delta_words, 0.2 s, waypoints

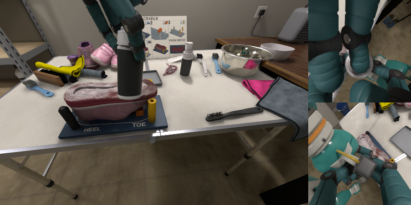R -42 -9 234, -58 81 -3, 37 30 88, 2, tips 0 -11 145, 12 10 147, -12 7 145. L -37 71 216, 38 92 5, 54 -18 -82, 25, tips 0 21 144, 12 -19 145, -12 -23 146. Base. Head -6 41. Camera 293, 0 66 75, 100 0 0

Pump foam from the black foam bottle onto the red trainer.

R down 14 near 2 tipnear 1 open 2t500499500i500500500m500506503 L up 3 away 2 tipaway 0 close 15t500482493i500512495m500516495 B501500500 E499496
